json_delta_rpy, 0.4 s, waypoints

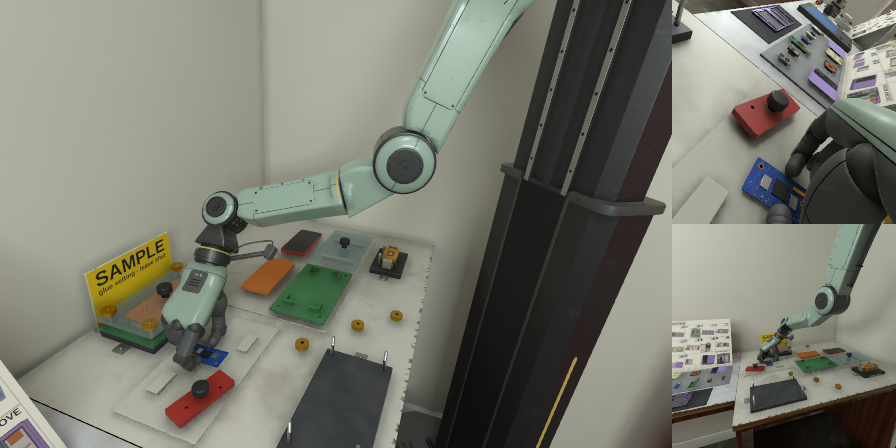R 545 -19 6, 2 4 -100, 48 87 4, 18, tips 22 30 129, 23 82 131, 8 54 76, -13 51 68. Base. Camera 456 515 496, -23 -89 -40, -97 23 6

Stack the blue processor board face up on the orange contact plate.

{"arm": {"position": {"x": -1.3, "y": -0.5, "z": 24.5}, "rotation": {"roll": 0.1, "pitch": 0.0, "yaw": 0.0}, "grip": 0.02, "thumb": {"thumb_x": 0.1, "thumb_y": 4.6, "thumb_z": -1.5}, "index": {"index_x": 0.6, "index_y": -5.3, "index_z": -1.8}, "middle": {"middle_x": 0.0, "middle_y": -0.5, "middle_z": 0.7}, "ring": {"ring_x": 0.0, "ring_y": -0.8, "ring_z": 0.4}}}
